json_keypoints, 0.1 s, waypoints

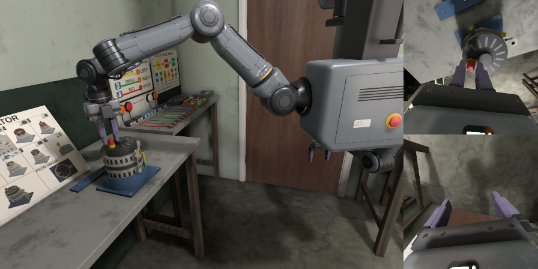R 480 -203 585, 0 0 -100, 0 100 0, 94. L -17 809 1026, 0 0 -100, 59 -81 0, 26. Base. Camera -686 533 1288, 92 -2 -38, -5 -100 -7
{"right": {"points": [480.1, -203.1, 704.8, 480.1, -260.1, 584.8, 480.1, -146.1, 584.8]}, "left": {"points": [-17.3, 809.6, 1146.1, -4.0, 790.7, 1026.1, -30.9, 827.9, 1026.1]}, "base": [0.0, 0.0, 0.000]}

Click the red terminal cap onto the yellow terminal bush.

{"right": {"points": [479.6, -203.2, 704.0, 479.6, -260.2, 584.0, 479.6, -146.2, 584.0]}, "left": {"points": [-17.0, 809.5, 1145.6, -4.2, 791.3, 1025.6, -30.4, 827.5, 1025.6]}, "base": [-0.2, 0.2, 0.000]}
